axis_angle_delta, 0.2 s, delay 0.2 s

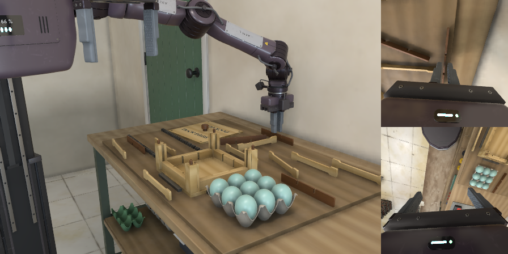R 440 6 381, 1 -1 -100, 0 100 -1, 110. L 327 750 53, 0 1 -100, 36 93 1, 14. Base. Camera 889 -352 416, -63 72 -28, 76 65 -3

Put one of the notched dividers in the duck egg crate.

right position: 0.0 0.0 0.0
left position: 0.1 0.1 -2.1; rotation: -0.02 -0.22 0.98 0.5; gripper: 0.0
base: 0.0 0.0 0.0
